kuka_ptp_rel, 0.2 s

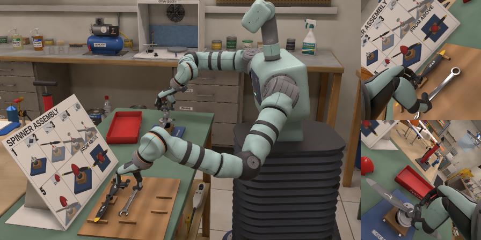R joints 88 44 -66 118 96 -126 141, 497 -67 110, 0 0 -100, 98 -18 0, 8, tips 14 24 90, 15 52 92, 6 38 53. L joints 37 51 11 79 83 -94 13, 588 466 47, 1 0 -100, -98 19 -1, 14, tips 14 -20 91, 14 -58 91, 5 -37 62. Torso joints 199. Base. Camera 416 1499 683, 1 -93 -36, -100 -1 -1

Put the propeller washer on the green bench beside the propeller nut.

R: PTP_REL {A1 -0.99, A2 2.31, A3 0.89, A4 1.25, A5 -0.42, A6 0.87, A7 -1.68}
R: GRIP(0.0)
L: PTP_REL {A1 -0.01, A2 0.01, A3 -0.01, A4 0.09, A5 0.00, A6 -0.03, A7 0.08}
L: GRIP(14.9)
